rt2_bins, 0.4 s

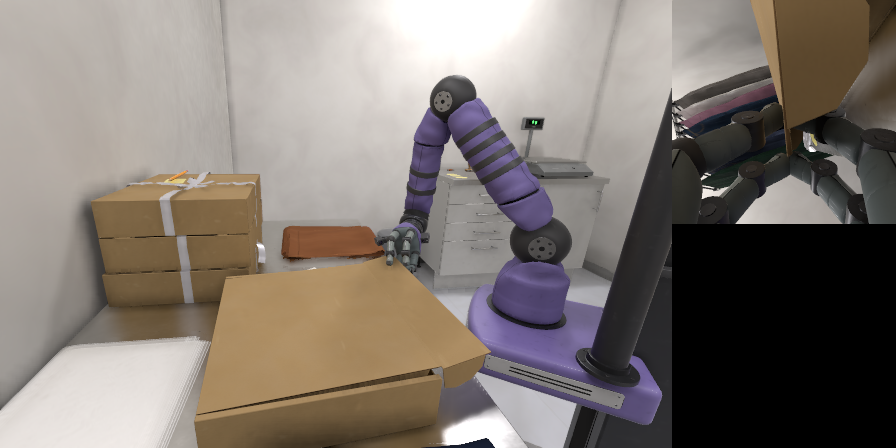R 333 149 107, -9 98 -16, -22 -18 -96, 0, tips 18 -5 145, 18 8 145, -18 7 147, -18 -2 145. Camera 171 792 398, 42 -86 -30, -89 -45 2

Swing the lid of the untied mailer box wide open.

0 135 134 179 114 145 127 255 128 120 132 128 139 133 128 144 136 128 115 134
